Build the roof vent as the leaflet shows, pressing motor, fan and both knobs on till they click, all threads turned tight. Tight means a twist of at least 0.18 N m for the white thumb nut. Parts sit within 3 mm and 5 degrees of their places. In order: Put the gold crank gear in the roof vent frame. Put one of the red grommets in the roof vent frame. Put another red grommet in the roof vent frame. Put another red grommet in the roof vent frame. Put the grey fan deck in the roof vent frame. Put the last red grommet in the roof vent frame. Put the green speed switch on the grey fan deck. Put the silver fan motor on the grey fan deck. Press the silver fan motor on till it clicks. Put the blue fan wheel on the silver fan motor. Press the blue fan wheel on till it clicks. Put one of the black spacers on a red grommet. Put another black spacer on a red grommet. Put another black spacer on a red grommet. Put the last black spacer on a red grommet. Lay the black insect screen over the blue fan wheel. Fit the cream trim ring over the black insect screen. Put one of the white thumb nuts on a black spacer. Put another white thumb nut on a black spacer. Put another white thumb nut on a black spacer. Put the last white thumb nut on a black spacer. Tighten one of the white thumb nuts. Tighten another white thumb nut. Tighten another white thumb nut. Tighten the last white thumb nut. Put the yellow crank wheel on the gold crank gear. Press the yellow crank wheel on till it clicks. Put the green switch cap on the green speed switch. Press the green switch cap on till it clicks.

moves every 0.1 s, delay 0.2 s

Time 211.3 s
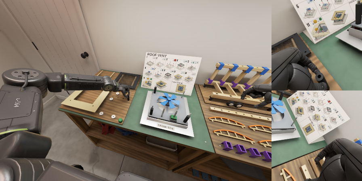C543 R627579317500600500475500597024t513514605i513565606m505537562r492533556l482532550e627549222 L483621367533593486461500408007t513475604i513446605m505464562r492466556l482467550e405550310

Lt500498499i500502499r500500499
Lt500496498i501505498m500500498r500500498l500500498
Lm500500497r500500497
Lt500494499i501506499
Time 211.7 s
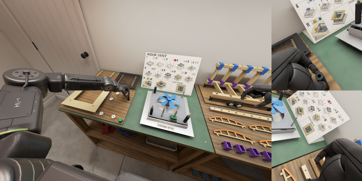C543 R627579317500600500475500597024t513514605i513565606m505537562r492533556l482532550e627549223 L483621367533593486461500408005t513473604i513448605m505464562r492466555l482467550e405550311

L499500499m500500497r500500498l500500498
Lr500500498
Lm500500498l500500498
hold
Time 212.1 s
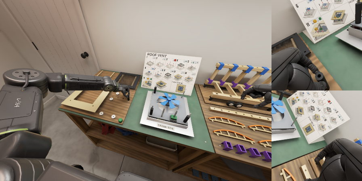C543 R627579317500600500475500597024t513514605i513565606m505537562r492533556l482532550e627549223 L483622367533593486461500408004t513473604i513449605m506463559r492466553l482467548e405550311

L499498499
L499488499m500500499r500499499l500499499
L501475499
L509458498
L520446497
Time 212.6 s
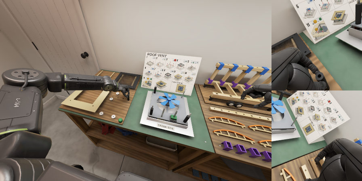C543 R627579317500600499475501597024t513514605i513565606m505537562r492533556l482532550e627549222 L483619367533593486461500408004t513473605i513449606m506463557r492466551l482466546e404549310

L539446495
L558454494
L573465493e550479524
L580472493
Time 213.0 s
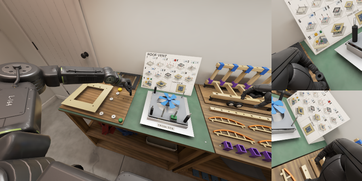C543 R627579317500600500475500597024t513514605i513565606m505537562r492533556l482532550e627549223 L493604367533593486461500408004t513473605i513449606m506463557r492466551l482466545e408543312

L583476492
L583477491
L583477491e572488515
L583477491501499499500e575490510
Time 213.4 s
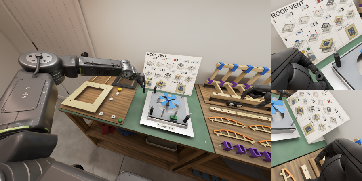C543 R627579317500600499475501597024t513514605i513565606m505537562r492533556l482532550e626549222 L515596365533593486461499408004t513473605i513449606m506463557r492466551l482466545e421539318

L583478492e578492505
L583478492e580497500
L583478492e581501494
L582478492e583505488
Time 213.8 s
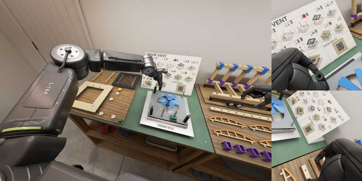C543 R627579317500600500475501597024t513514605i513565606m505537562r492533556l482532550e626549222 L541590363532594486461500408004t513473605i513449606m506463557r492466551l482466545e444535322

L579479492e582513483
L572483492t501494498e577522479
L553495494e561529483
L533509496e541530488
